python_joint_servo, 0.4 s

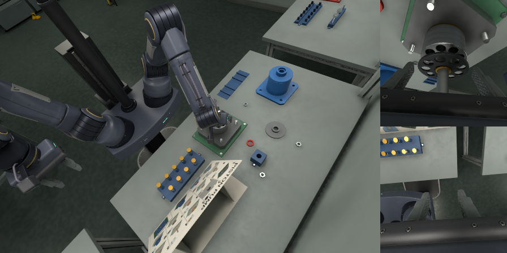R joints 2 -12 2 97 -20 95 -1, 302 -320 1202, 0 0 -100, 0 -100 0, 50. L joints -29 45 -18 99 -31 70 -28, 414 195 937, -24 47 -85, -89 -45 0, 106. Torso joints 538. Base. Camera 733 -143 1649, -46 28 -84, 74 65 -19
right.servo_j([0.028, -0.213, 0.036, 1.699, -0.343, 1.651, -0.022])
right.gripper.move(0.050)
left.servo_j([-0.507, 0.787, -0.312, 1.726, -0.541, 1.228, -0.492])
left.gripper.move(0.106)
torso.move(0.538)
base.move(0.000, 0.000, 0.000)

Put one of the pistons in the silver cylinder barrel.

left.servo_j([-0.580, 0.756, -0.218, 1.674, -0.418, 1.221, -0.418])
